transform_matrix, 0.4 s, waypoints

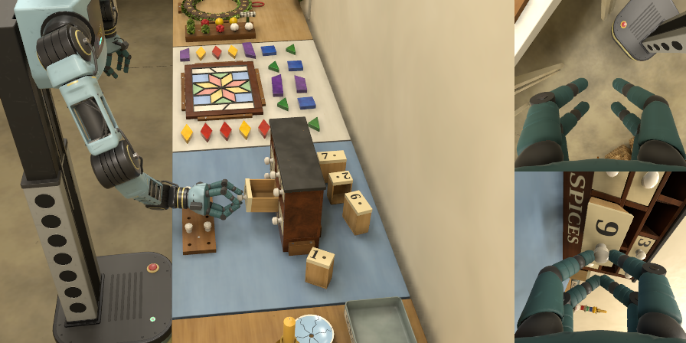R 444 -260 92, 98 -20 -1, 6 25 97, 14, tips 19 -13 129, 19 17 130, -19 5 127, -19 -6 127. L 90 423 135, 7 -7 -99, -72 -70 0, 30, tips 19 23 131, 19 -23 131, -19 -23 131, -19 23 131. Base. Camera 345 -1480 1215, 10 76 -64, 99 -13 0
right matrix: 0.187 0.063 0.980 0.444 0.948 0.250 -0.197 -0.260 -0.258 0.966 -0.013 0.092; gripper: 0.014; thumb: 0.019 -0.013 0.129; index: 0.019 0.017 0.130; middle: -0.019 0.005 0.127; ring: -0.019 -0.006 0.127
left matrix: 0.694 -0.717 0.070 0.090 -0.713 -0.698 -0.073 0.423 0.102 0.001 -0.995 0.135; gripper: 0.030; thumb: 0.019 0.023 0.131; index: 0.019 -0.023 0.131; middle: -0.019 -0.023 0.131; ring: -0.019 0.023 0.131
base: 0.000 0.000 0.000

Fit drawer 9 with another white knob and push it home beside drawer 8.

right matrix: 0.181 0.032 0.983 0.471 0.951 0.247 -0.183 -0.259 -0.249 0.968 0.014 0.087; gripper: 0.000; thumb: 0.019 0.006 0.120; index: 0.022 -0.013 0.114; middle: -0.019 -0.014 0.115; ring: -0.019 0.013 0.115
left matrix: 0.694 -0.716 0.070 0.090 -0.713 -0.698 -0.073 0.423 0.101 0.001 -0.995 0.135; gripper: 0.031; index: 0.019 -0.024 0.131; middle: -0.019 -0.024 0.131; ring: -0.019 0.024 0.131
